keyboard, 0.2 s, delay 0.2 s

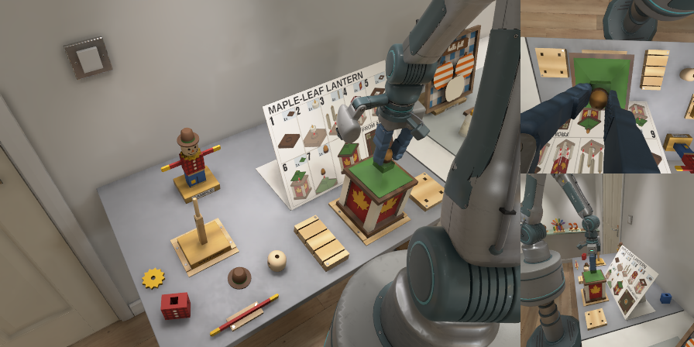R 282 635 646, 0 100 1, -96 0 -27, 27. Base. Camera 852, 0 73 68, 100 1 0

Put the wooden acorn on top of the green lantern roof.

> f1 x6
